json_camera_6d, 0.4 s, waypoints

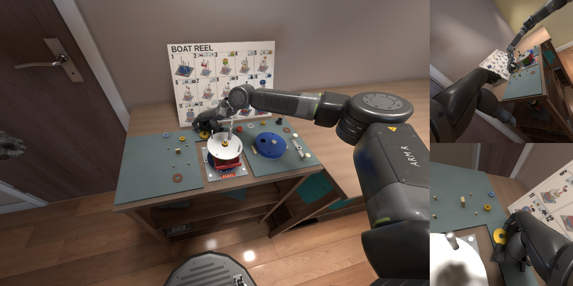R -41 -28 622, -14 77 62, -87 -39 29, 20, tips 17 22 106, 17 70 108, 6 45 64, -10 43 57, -22 41 52. L -415 58 289, 36 34 87, -70 71 1, 96, tips 15 12 123, 21 -106 124, 4 -106 125, -13 -107 122, -28 -104 102. Base. Head -13 40. Camera 458, 4 -65 -76
{"right": {"position": [-0.041, -0.028, 0.622], "rotation": [-0.469, 0.494, -0.732, -0.871, -0.395, 0.292], "gripper": 0.020, "thumb": [0.017, 0.022, 0.106], "index": [0.017, 0.070, 0.108], "middle": [0.006, 0.045, 0.064], "ring": [-0.010, 0.043, 0.057], "little": [-0.022, 0.041, 0.052]}, "left": {"position": [-0.415, 0.058, 0.289], "rotation": [0.614, 0.614, -0.497, -0.702, 0.712, 0.014], "gripper": 0.096, "thumb": [0.015, 0.012, 0.123], "index": [0.021, -0.106, 0.124], "middle": [0.004, -0.106, 0.125], "ring": [-0.013, -0.107, 0.122], "little": [-0.028, -0.104, 0.102]}, "base": [0.000, 0.000, 0.000], "head": [-0.227, 0.697]}

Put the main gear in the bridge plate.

{"right": {"position": [-0.040, -0.042, 0.605], "rotation": [-0.469, 0.494, -0.732, -0.871, -0.395, 0.291], "gripper": 0.006, "thumb": [0.017, 0.025, 0.105], "index": [0.018, 0.064, 0.106], "middle": [0.006, 0.046, 0.063], "ring": [-0.011, 0.043, 0.056], "little": [-0.022, 0.042, 0.051]}, "left": {"position": [-0.416, 0.057, 0.289], "rotation": [0.614, 0.615, -0.495, -0.702, 0.712, 0.014], "gripper": 0.096, "thumb": [0.015, 0.012, 0.123], "index": [0.021, -0.106, 0.124], "middle": [0.004, -0.106, 0.125], "ring": [-0.013, -0.107, 0.122], "little": [-0.028, -0.104, 0.102]}, "base": [0.000, 0.000, 0.000], "head": [-0.230, 0.697]}
